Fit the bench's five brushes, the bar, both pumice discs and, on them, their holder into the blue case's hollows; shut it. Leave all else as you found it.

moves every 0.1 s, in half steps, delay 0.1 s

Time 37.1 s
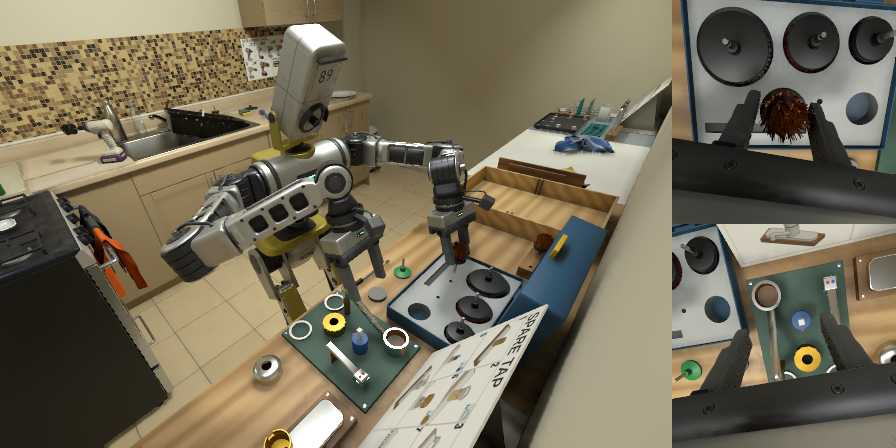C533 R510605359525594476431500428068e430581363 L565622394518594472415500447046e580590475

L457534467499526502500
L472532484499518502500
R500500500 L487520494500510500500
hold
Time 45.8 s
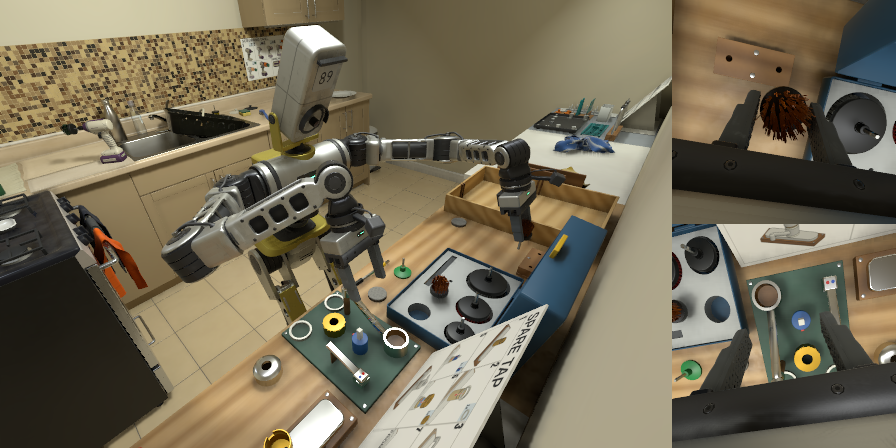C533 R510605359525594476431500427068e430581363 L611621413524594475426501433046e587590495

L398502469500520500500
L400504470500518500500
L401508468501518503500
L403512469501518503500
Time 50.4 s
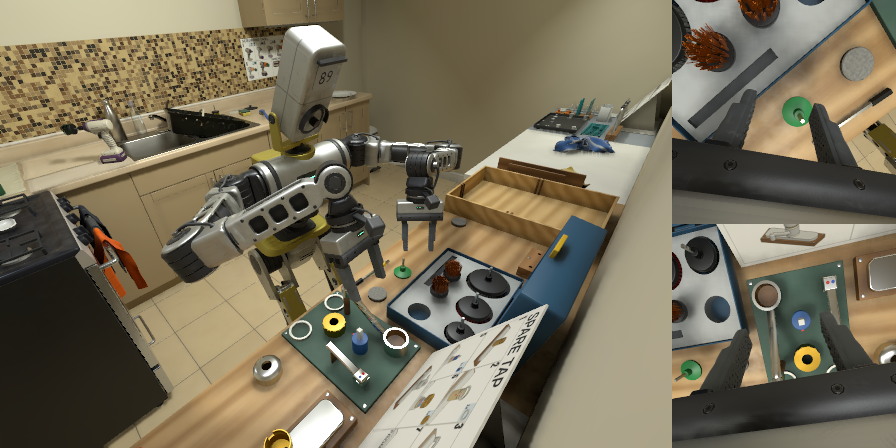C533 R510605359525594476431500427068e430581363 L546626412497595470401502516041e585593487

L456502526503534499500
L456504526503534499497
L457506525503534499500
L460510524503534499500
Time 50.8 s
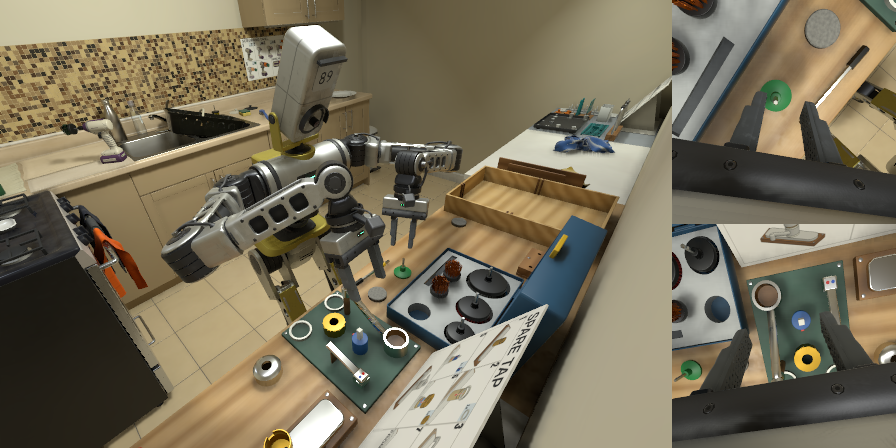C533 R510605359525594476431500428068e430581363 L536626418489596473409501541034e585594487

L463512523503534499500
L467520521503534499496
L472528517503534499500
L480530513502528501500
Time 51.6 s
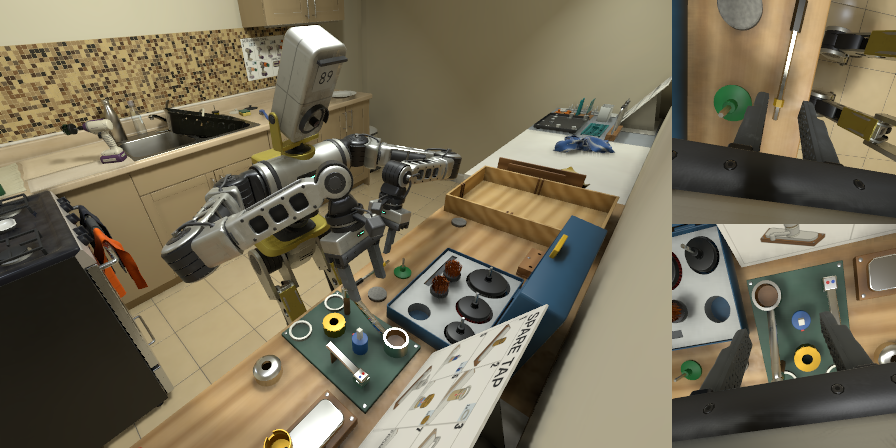C533 R510605359525594476431500428068e430581363 L524635426480596483435500576030e584600485

hold
hold
hold
hold
L496518495
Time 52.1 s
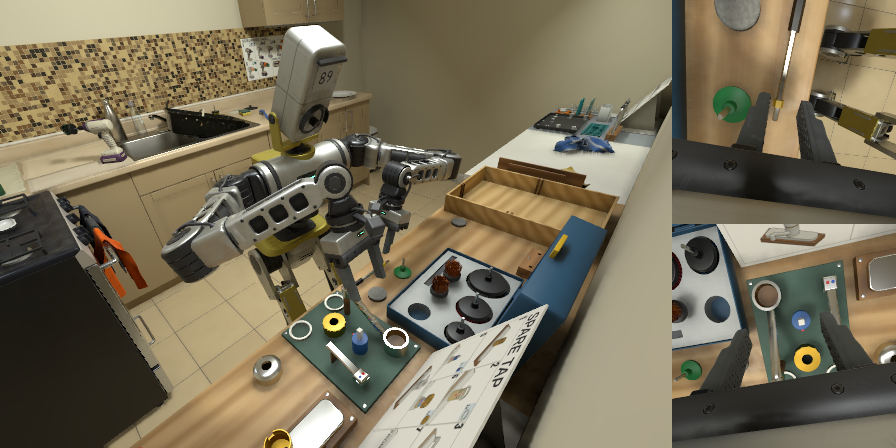C533 R510605359525594476431500428068e430581363 L524635426480596483435500576027e584600485

L494538491
L491554489500500500497e493520493
L487560487500500500492
L488552490
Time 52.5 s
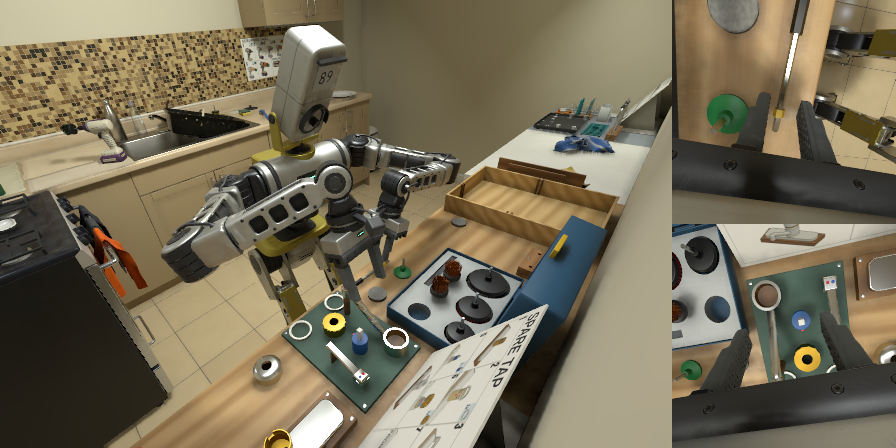C533 R510605359525594476431500427068e430581363 L523642424480597483435500576024e583603484

L493536493
L498518496
hold
hold
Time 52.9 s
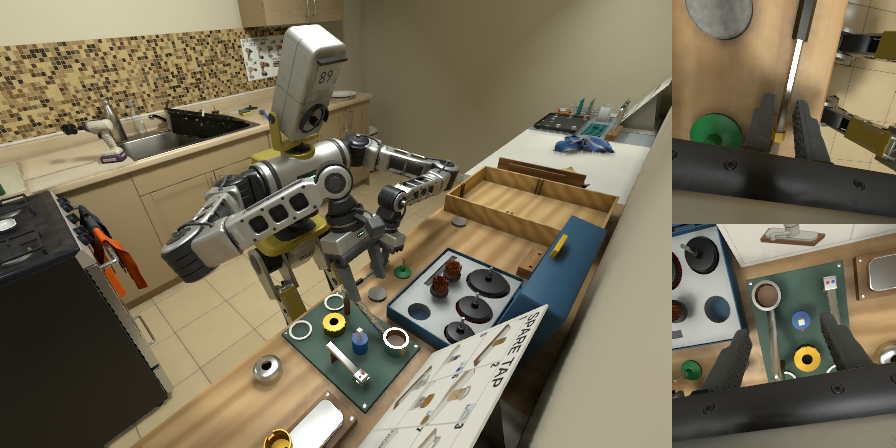C533 R510605359525594476431500428068e430581363 L521650422480597483435500576019e582607483

L500500500500498500480
hold
hold
hold
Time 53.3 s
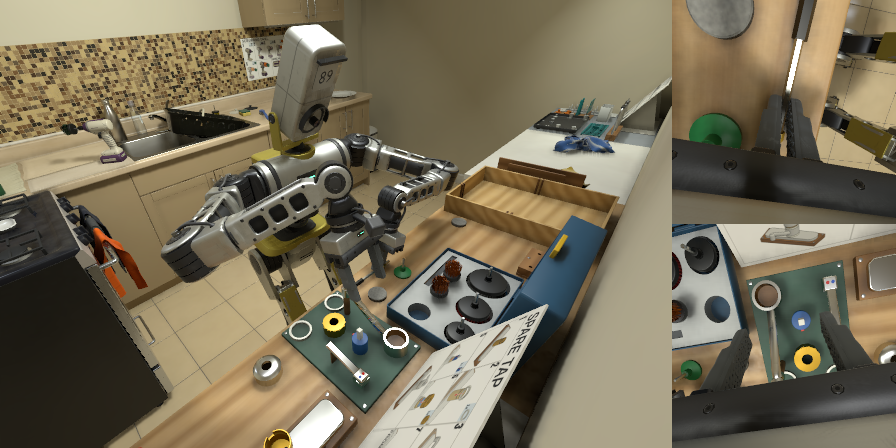C533 R510605359525594476431500428068e430581363 L521651422480597483434500575007e582607483

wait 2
L502480501
L507456500
L518432498
L532418495500498500500
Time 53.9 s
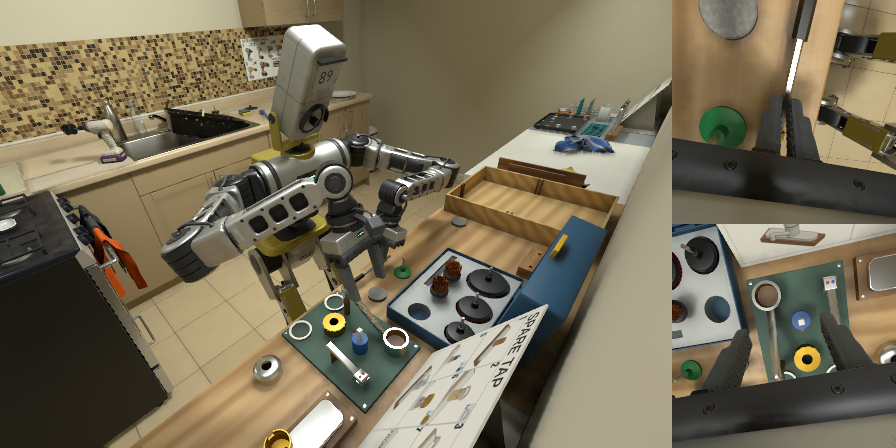C533 R510605359525594476431500428068e430581363 L522644422480597483434500575007e582605483

L552418491500496500500
L571430487500496500500
L586454485
L596476485500498500500
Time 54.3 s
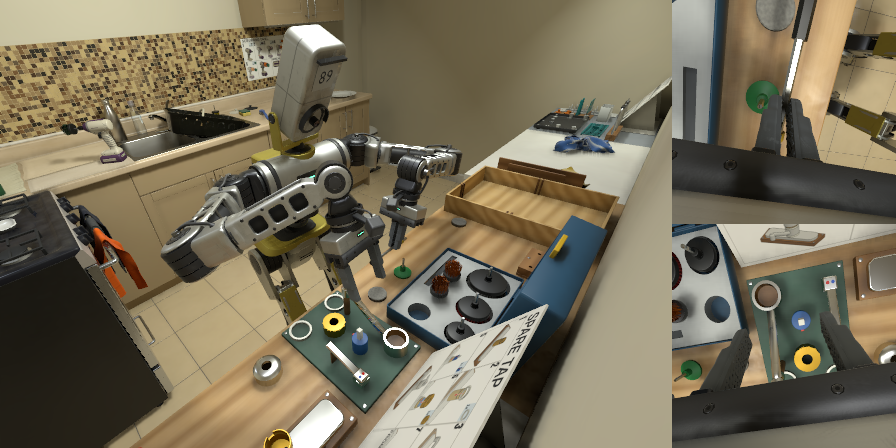C533 R510605359525594476431500427068e430581363 L538627420480597483433500574007e585596488

L602496483500496500500
L600512482
L592532484498496499500
L578544487
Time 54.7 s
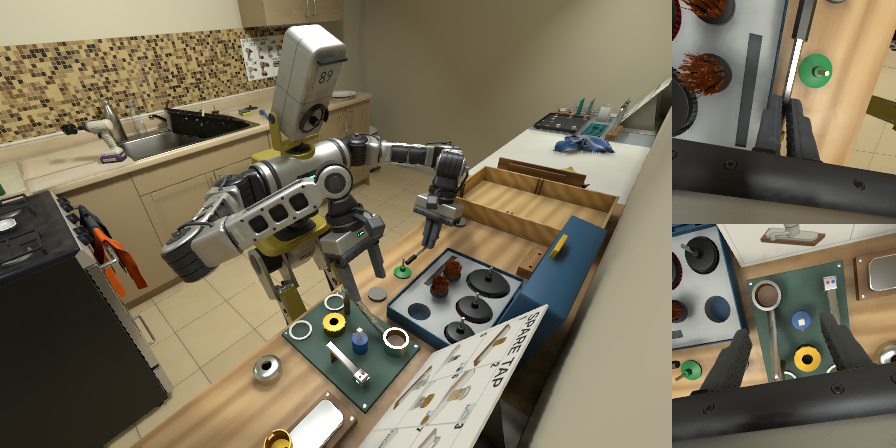C533 R510605359525594476431500428068e430581363 L559629416480596482431499572007e586597493

L554544490e501512513
L530536494501498498500e500508507
L514520497e501502503
hold
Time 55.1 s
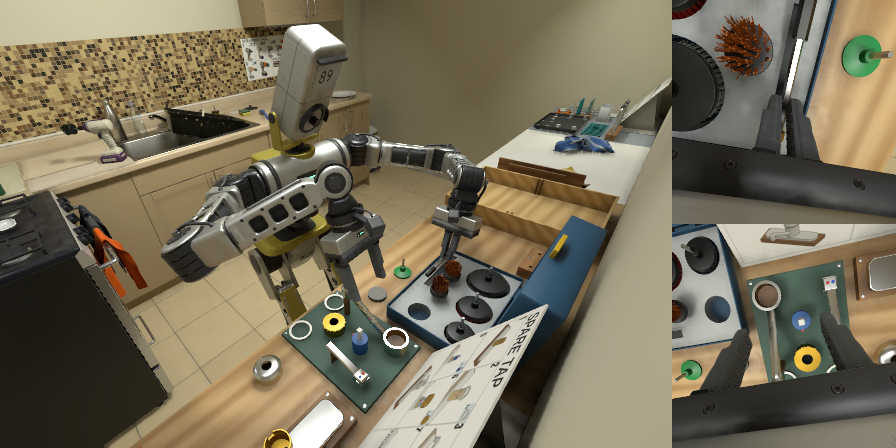C533 R510605359525594476431500428068e430581363 L568637415481597482430500571007e586599495

hold
hold
hold
hold
L498514499
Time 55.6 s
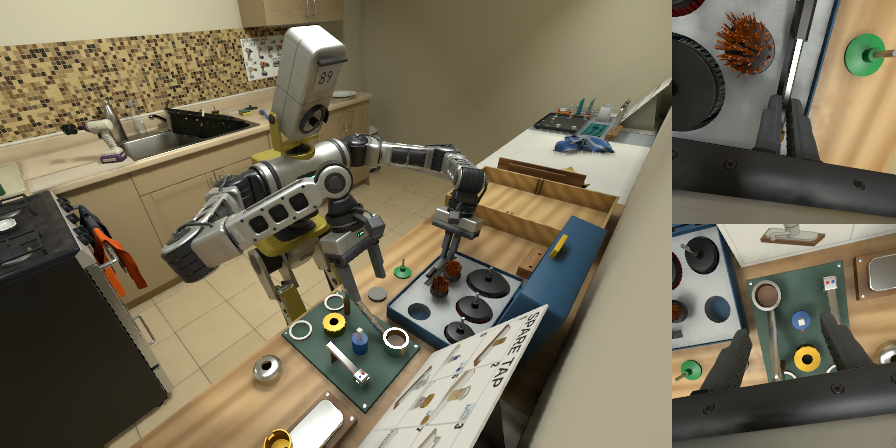C533 R510605359525594476431500428068e430581363 L568637415481597482430500571007e586599495

L497528501
L499528502
L502518501
L500510500
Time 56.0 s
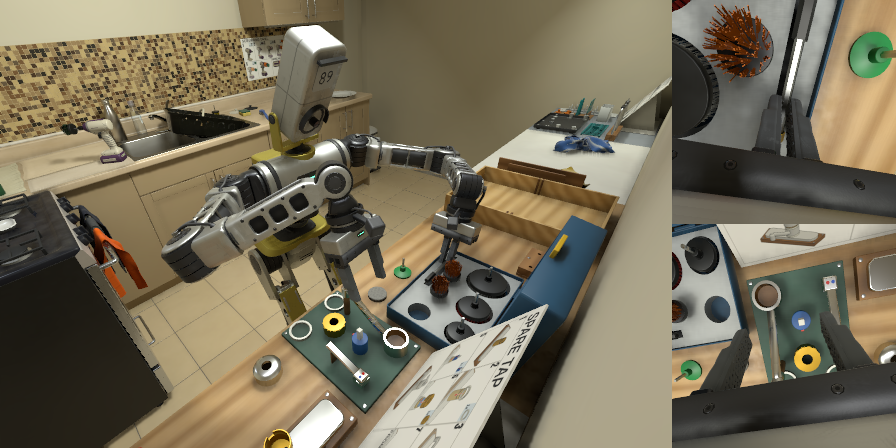C533 R510605359525594476431500427068e430582363 L567642415481597482430500572007e586601495

hold
L500500500
hold
L500500500500500500514
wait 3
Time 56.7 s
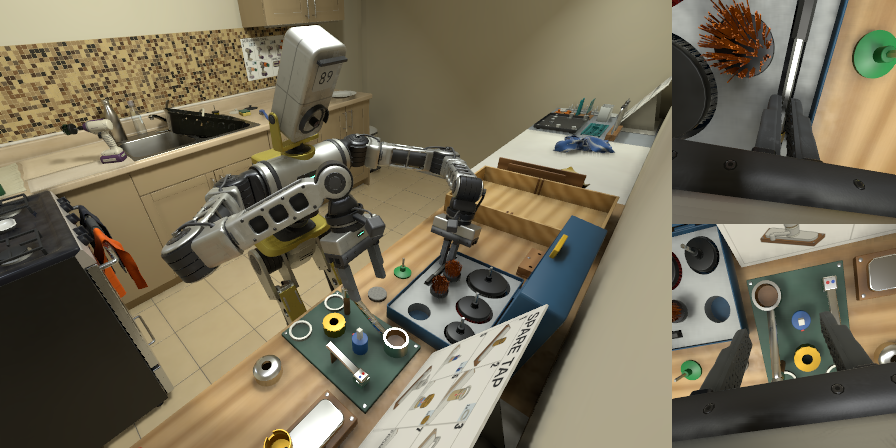C533 R510605359525594476431500428068e430582363 L567643415482597482430500571007e586601495

hold
hold
R501500503 L500496500
R503498521500496500500 L500480500500498500500
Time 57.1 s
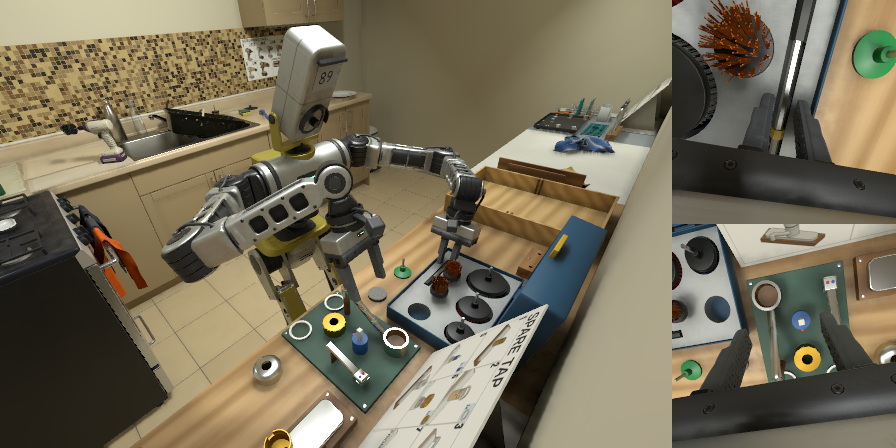C533 R510605359525594476431500428068e430582363 L567642415481597482430500571021e586601495

R506498545502492501500 L502464501500494500500
R510502572502486501500 L503462502498482499500
R513512593502482501500 L504466505498470499500
R515526601501478503500 L508474510500466500500
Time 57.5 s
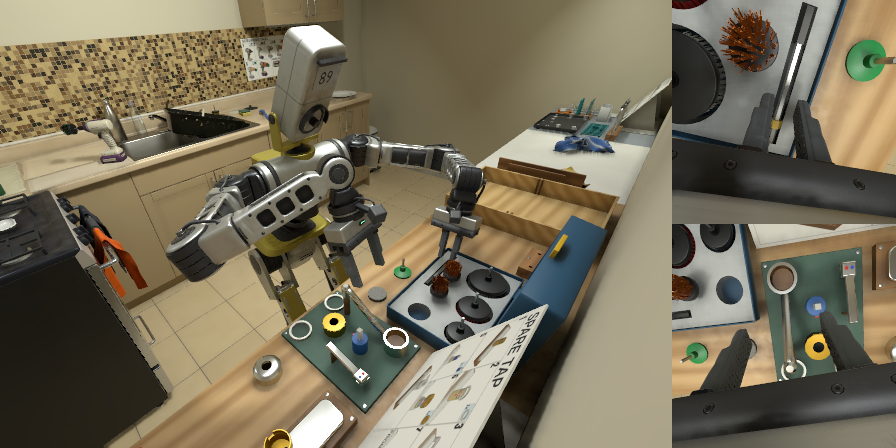C533 R511605371526594479437500422068e432581363 L568636415484597480423501564021e586599495

R514542598502476504500 L509482515500464500500
R512562587503476502500 L511488519500464500500
R510576576503476502500 L513492523500464500516
R508582560502478504500 L514496526498464499500
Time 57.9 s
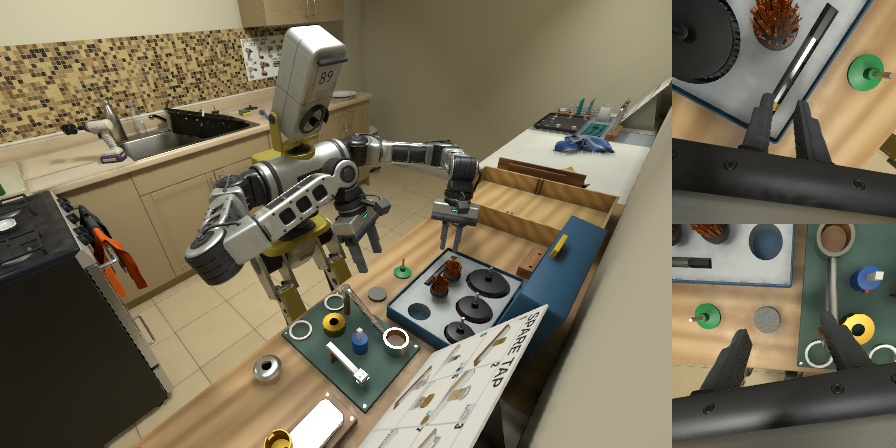C533 R514618393527595485454500411068e441586364 L570632419491597476407501538023e587597502

R506582545501480503500 L515500529498464499518
R503568531502484501500 L515500532499464502500
R501548520502490501500 L515500532500464500500
R501524510 L515500532500464500500
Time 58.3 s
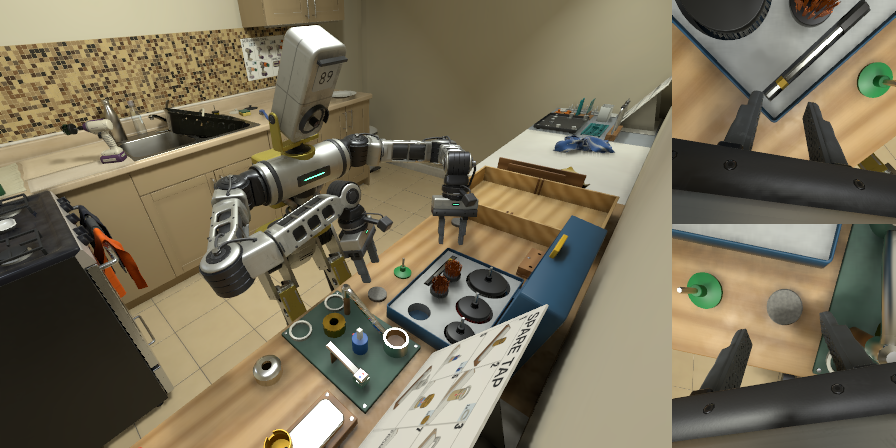C533 R515632400527596489464500407068e443593364 L573631425497596473401501514041e588597508

L515500532500464500504
L516500530500464500500e498490528
L516500530500464500500e498490532
L515500532500464500500
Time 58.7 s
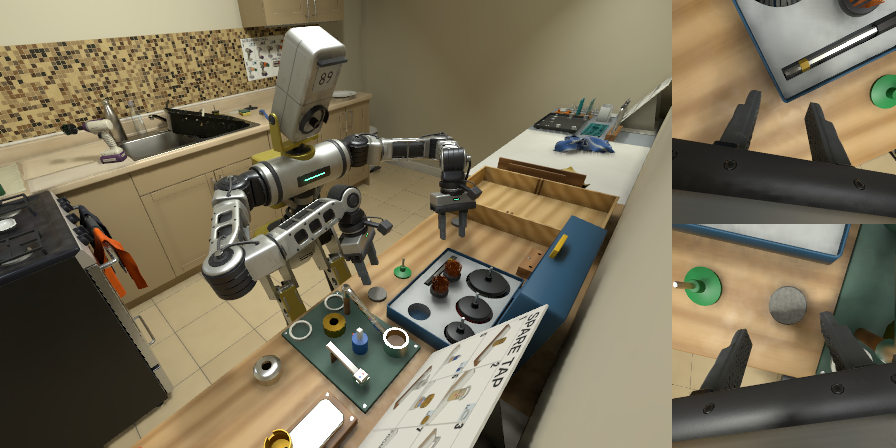C533 R515634401527596489465500406068e444595364 L577632432505596473401501486045e587596515

L514500533500466500503
L515500532500466500500
L515500532500464500500
L515500532500464500500
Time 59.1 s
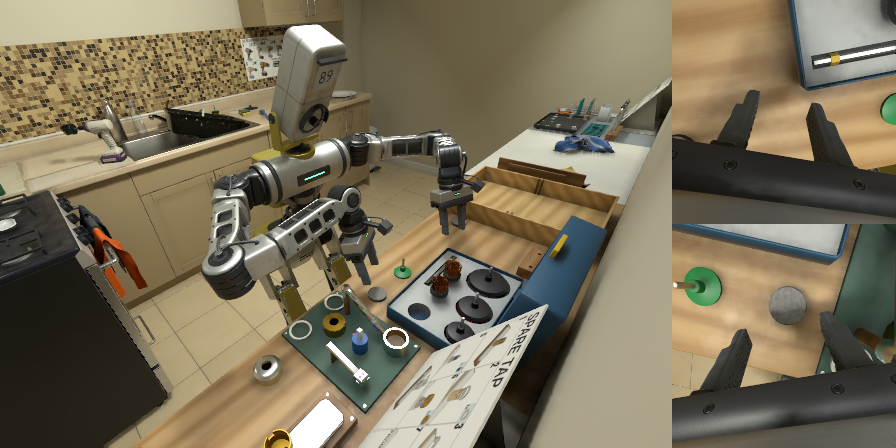C533 R515634401527596490465500406068e443594364 L580631440513596475410501457048e586595523

L515500532500464500503
L514500533500464500500
L514500533500464500500
L515500532500464500500
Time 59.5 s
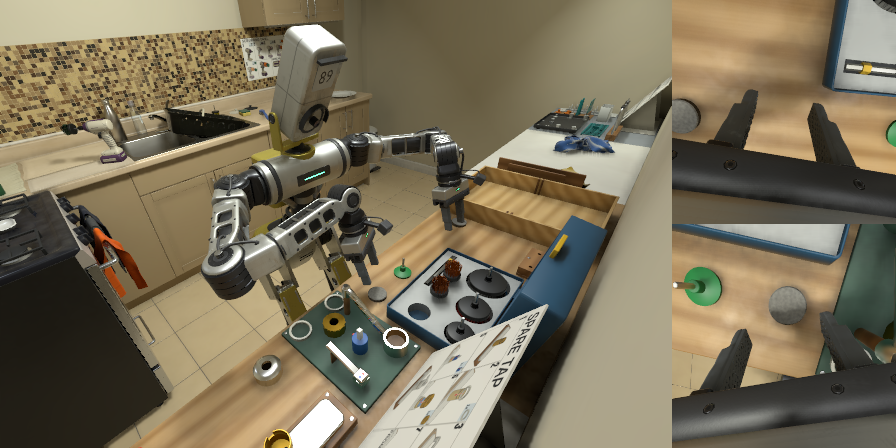C533 R515634401527596489465500406068e443594364 L584631447519596480425501434051e585594528

L515500532500464500504
L514500533500464500500
L516500534501464498500
L514500533499466497500
